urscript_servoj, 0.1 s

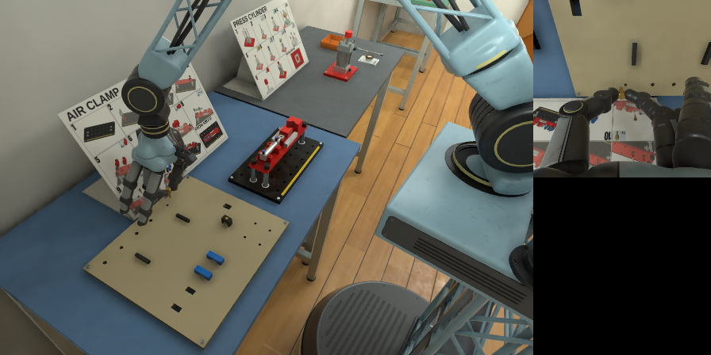R joints -22 45 9 100 -11 35 -57, 660 331 922, 1 0 -100, -8 100 0, 7, tips 0 -17 175, 30 109 170, 0 13 177, -30 108 169. Torso joints 585. Camera 109 683 1547, 42 -60 -68, -79 -61 5
servoj([-0.3878, 0.7849, 0.1583, 1.7474, -0.1949, 0.6178, -0.9947])
rq_move(243)
set_thumb([0.000, -0.017, 0.175])
set_index([0.030, 0.109, 0.170])
set_middle([0.000, 0.013, 0.177])
set_ring([-0.030, 0.108, 0.169])
set_torso([0.585])

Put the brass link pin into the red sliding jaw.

servoj([-0.3669, 0.6941, 0.1181, 1.8379, -0.1345, 0.6117, -0.8766])
rq_move(255)
set_thumb([0.000, -0.005, 0.170])
set_index([0.030, 0.108, 0.170])
set_middle([0.000, -0.005, 0.169])
set_ring([-0.030, 0.100, 0.174])
